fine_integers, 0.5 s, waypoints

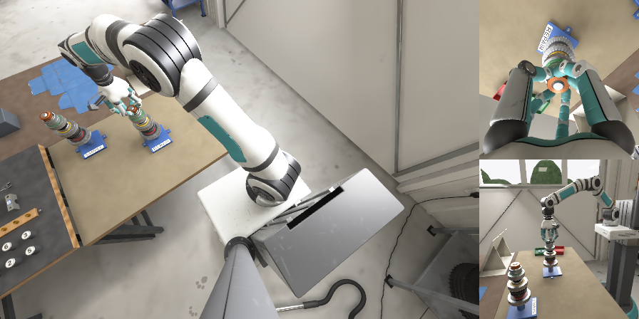R 641 290 1049, 0 0 -100, 94 -33 0, 31, tips 0 -24 145, 12 -19 142, 22 5 142, -1 25 143, -24 9 143. Base. Camera -6 160 1644, 32 -21 -92, -53 -85 0
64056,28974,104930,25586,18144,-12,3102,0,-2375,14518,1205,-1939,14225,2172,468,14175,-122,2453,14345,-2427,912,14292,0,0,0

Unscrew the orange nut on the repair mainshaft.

64014,28774,105348,13076,28546,-30,1616,0,-535,13517,-283,-121,13033,-74,22,13191,256,-302,12857,475,-136,12787,-2,2,-2
